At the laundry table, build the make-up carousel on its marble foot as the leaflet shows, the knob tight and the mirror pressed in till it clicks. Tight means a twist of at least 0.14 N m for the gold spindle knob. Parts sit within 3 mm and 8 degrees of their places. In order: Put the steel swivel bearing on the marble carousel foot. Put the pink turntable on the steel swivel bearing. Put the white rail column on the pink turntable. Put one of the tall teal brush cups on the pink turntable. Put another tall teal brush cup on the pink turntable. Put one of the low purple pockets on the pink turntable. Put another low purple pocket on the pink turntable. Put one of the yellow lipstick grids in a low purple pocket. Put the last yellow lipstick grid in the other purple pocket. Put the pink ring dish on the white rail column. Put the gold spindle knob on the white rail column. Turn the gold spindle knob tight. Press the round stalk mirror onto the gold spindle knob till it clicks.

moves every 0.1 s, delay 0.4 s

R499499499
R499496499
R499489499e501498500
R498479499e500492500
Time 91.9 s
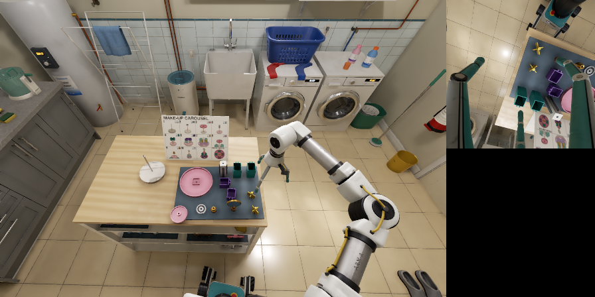C551 R555704366500600500402500519175t500404700i583548700m417548700e613642299

R498470499e499486500
R498465498e498482501
R498465499e498481501
R499467499e498481501
R499472500e499483501
R499481499e500488501
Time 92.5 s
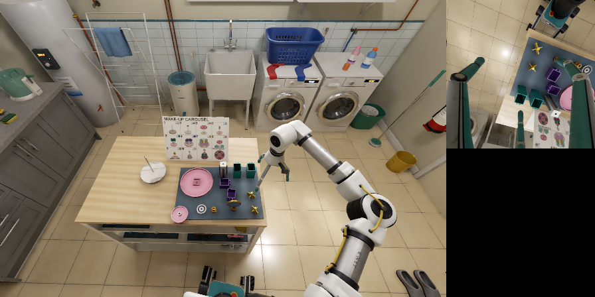C551 R555703368500600500402500519175t500404700i583548700m417548700e612644301

hold
hold
hold
Re501502499
hold
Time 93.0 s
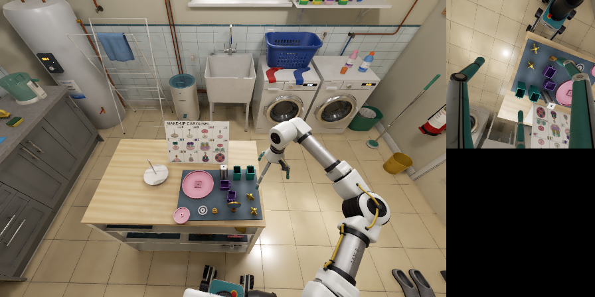C551 R556703370500600500402500519175t500404700i583548700m417548700e612649304

hold
hold
R498498499 B501505501
B502513504
B503524506
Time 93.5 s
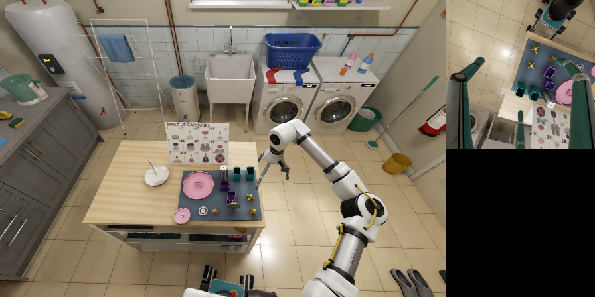C551 R556704370500600500402500519175t500404700i583548700m417548700e612650304

B504534509
B505543511
B505551514
B506558515
B507563517
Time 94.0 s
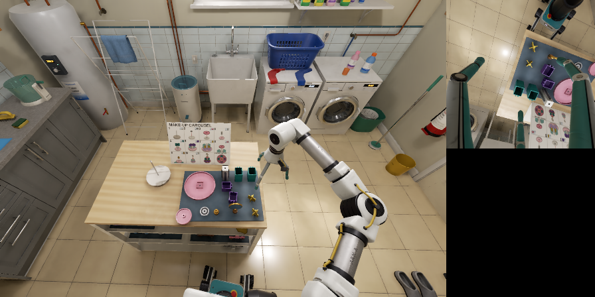C551 R553704371499600500402499519175t500404700i583548700m417548700e608650306

B508567518
B508570519
B508572520
B508572520
B507572520
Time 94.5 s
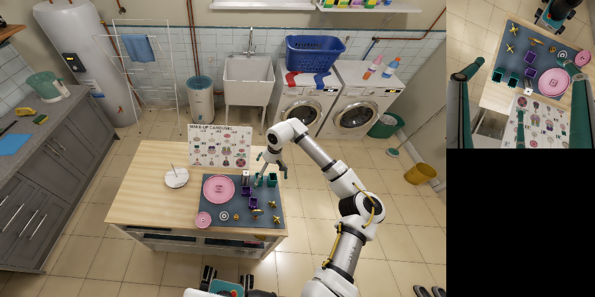C551 R553704371500600500402500519175t500404700i583548700m417548700e608650306

B507569519
B507565518
B507559516
B506553514
B505545512
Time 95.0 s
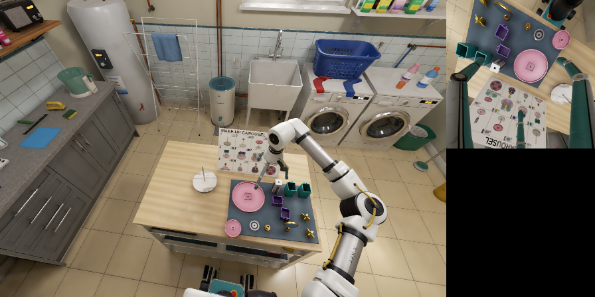C551 R555704371500600500402500519175t500404700i583548700m417548700e611650305

B504537510
B503527507
B502517505
B501507502
hold
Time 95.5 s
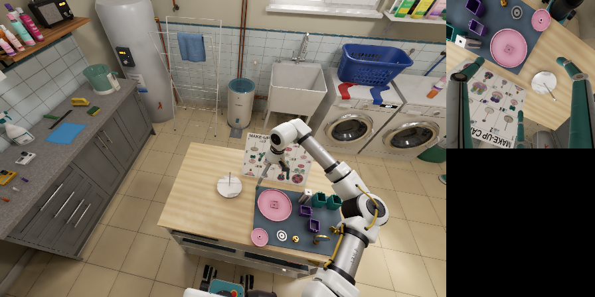C551 R557704370500600500402500519175t500404700i583548700m417548700e615650303

hold
hold
hold
hold
hold
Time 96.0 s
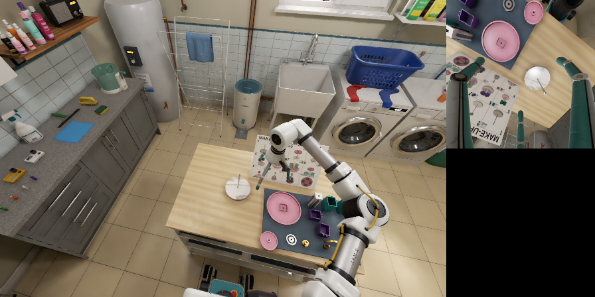C551 R558704370500600500402500519175t500404700i583548700m417548700e615650303

R499496496
R503496491500498500500
R508500485500497500500
R510507479500496500500t500503500i498499500m502499500
R513515474500495500500t500508500i493496500m507496500
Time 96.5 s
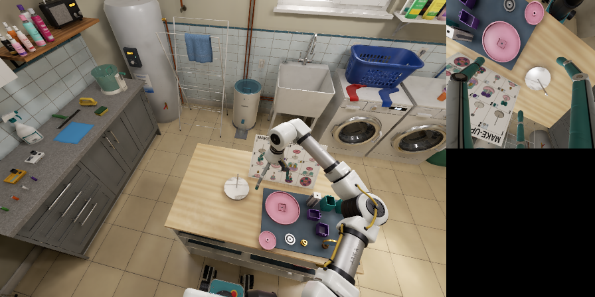C551 R556704370500600500402500519175t500404700i583548700m417548700e612650304

R514520471500494500500t500512500i490494500m510494500
R516524469500494500500t500511500i490495500m510494500
R515526469500494500500t500511500i491495500m509495500
R515527470500494500500t500511500i490495500m510495500
R515528470499494500500t500511500i491494500m509495500
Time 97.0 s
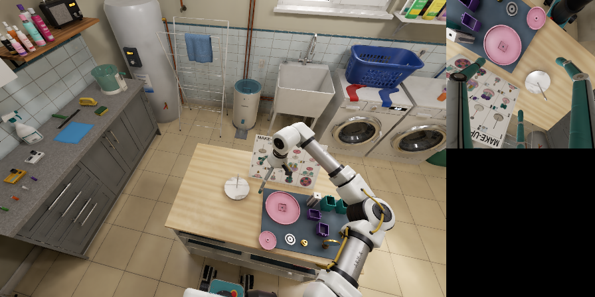C551 R559706365500600500401500515172t500408700i580546700m420546700e617651300

R515528471499494500500t500511500i491494500m509494500
R515529470499494500500t500511500i491494500m509494500
R514529470500494500500t500511500i490495500m510494500
R514529470500494499500t500511500i490495500m510495500
R515529471500494499500t500511500i490495500m510495500
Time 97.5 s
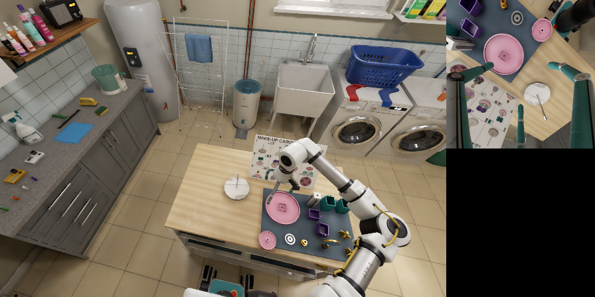C551 R566716353500600501400500507134t500427700i564537700m436537700e626657290

R515529471500494500500t500511500i490494500m510494500
R515529471500494500500t500512500i490494500m510494500
R515529471500494500500t500511500i490494500m510494500
R514528470500494500500t500505499i493496499m507496499
R514529471500494500500t500519496i476486495m524486495
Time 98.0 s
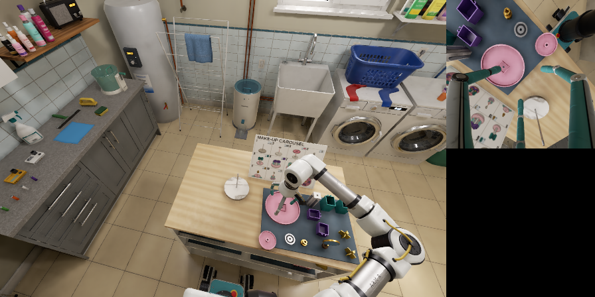C551 R573730341500600500400500498095t500447700i547528700m453527700e635663276

R514529471500494500500t500501500i498499500m502499500
R515529471499494500500
R515529472500494500500
R514530472500494500500
R514530472500494499500
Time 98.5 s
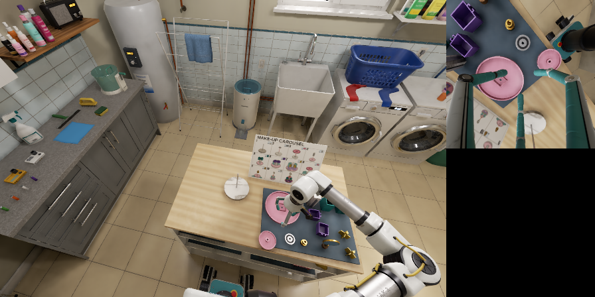C551 R578741331500600500400500490061t500462698i532518698m468518698e639666266

R513530473500494499500
R511527477500495499500
R509524480500496500500
R506519486e503498485
R504515490500498500500
